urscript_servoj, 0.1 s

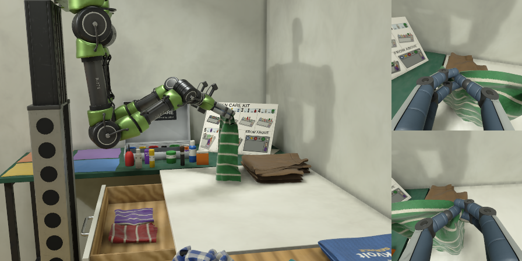R joints -16 -2 121 34 -59 77, 603 -50 1091, 88 4 -47, 5 -100 1, 0, tips 0 -1 142, 12 4 146, -12 10 144. L joints -6 -6 125 38 -59 75, 596 123 1091, 88 4 -47, 6 -100 3, 0, tips 0 4 144, 12 -5 146, -12 3 144. Torso joints 699. Base. Camera 227 -1750 1326, 13 98 -17, 99 -14 -2
servoj([-0.2719, -0.0382, 2.1184, 0.5855, -1.0262, 1.3471]) # right
rq_move(255) # right
set_thumb([0.000, -0.001, 0.142]) # right
set_index([0.012, 0.004, 0.146]) # right
set_middle([-0.012, 0.010, 0.144]) # right
servoj([-0.1125, -0.1094, 2.1821, 0.6674, -1.0279, 1.3073]) # left
rq_move(255) # left
set_thumb([0.000, 0.004, 0.144]) # left
set_index([0.012, -0.005, 0.146]) # left
set_middle([-0.012, 0.003, 0.144]) # left
set_torso([0.699])
set_base([0.000, 0.000, 0.0000])

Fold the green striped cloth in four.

servoj([-0.2456, -0.0682, 2.1555, 0.6144, -0.9506, 1.2645]) # right
set_thumb([0.000, 0.023, 0.126]) # right
set_index([0.012, -0.020, 0.132]) # right
set_middle([-0.012, -0.009, 0.135]) # right
servoj([-0.1443, -0.1122, 2.1916, 0.6871, -0.9513, 1.2201]) # left
rq_move(254) # left
set_thumb([0.000, -0.025, 0.124]) # left
set_index([0.012, 0.021, 0.131]) # left
set_middle([-0.012, 0.022, 0.132]) # left
